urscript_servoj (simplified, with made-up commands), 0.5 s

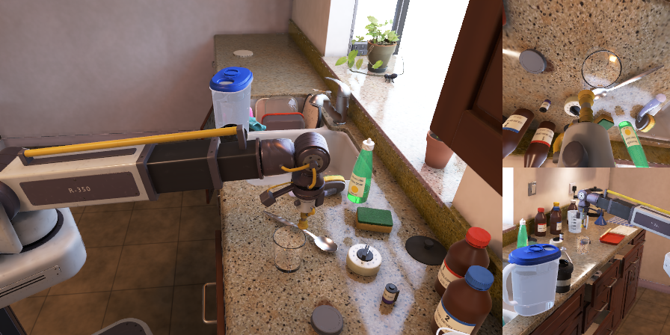R joints 37 98 115 60 0 -98 -37, 570 -386 149, 0 0 -100, 0 100 0, 40. Torso joints 658. Camera 129 -817 716, 47 68 -56, 82 -57 0
servoj([0.6404, 1.7155, 0.115, 0.060, 0.0049, -1.7168, -0.6403])
rq_move(0)
set_torso([0.658])

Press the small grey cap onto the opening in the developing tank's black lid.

servoj([0.8071, 1.6196, 0.138, 0.085, -0.0003, -1.6193, -0.8072])
